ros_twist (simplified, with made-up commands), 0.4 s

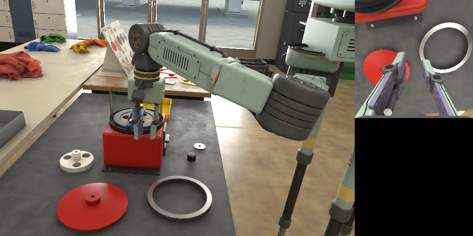R 658 96 188, 1 0 -100, -99 15 -1, 26. Base. Camera 568 794 554, 1 -91 -42, -100 -4 6

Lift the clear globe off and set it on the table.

twist: {linear: {x: 0.099, y: -0.147, z: 0.178}, angular: {x: 0.00, y: 0.01, z: -0.08}}
gripper: {position: 0.026}
cmd_vel: {linear: {x: 0.000, y: 0.000}, angular: {z: 0.000}}
